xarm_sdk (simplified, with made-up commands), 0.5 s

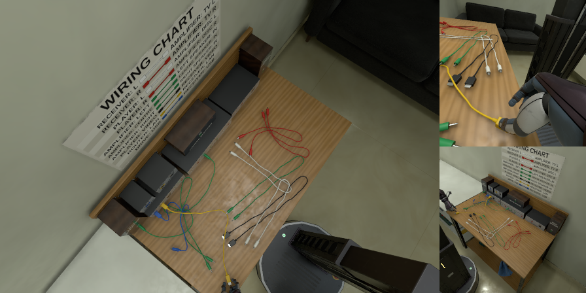R 248 -383 58, -27 -43 -86, -85 53 0, 13, tips 13 22 105, 13 57 106, 6 37 62, -8 34 56, -18 33 50. Base. Camera 60 -568 1240, -19 -15 -97, -61 79 0
arm.set_servo_cartesian([248.3, -383.3, 58.2, -180.0, -30.3, -122.1])
arm.set_gripper_position(136)
arm.move_thumb(12.6, 21.5, 104.7)
arm.move_index(12.6, 57.4, 105.5)
arm.move_middle(5.6, 36.5, 61.9)
arm.move_ring(-8.1, 33.7, 55.7)
arm.move_little(-18.0, 32.7, 49.8)
base.move(0.0, 0.0, 0.0)

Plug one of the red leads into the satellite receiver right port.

arm.set_servo_cartesian([248.3, -382.6, 118.6, -180.0, -30.3, -122.1])
arm.set_gripper_position(102)
arm.move_thumb(12.6, 23.2, 104.7)
arm.move_index(12.8, 55.4, 105.7)
arm.move_middle(4.7, 36.6, 61.9)
arm.move_ring(-8.1, 33.7, 54.7)
arm.move_little(-17.4, 32.7, 50.4)
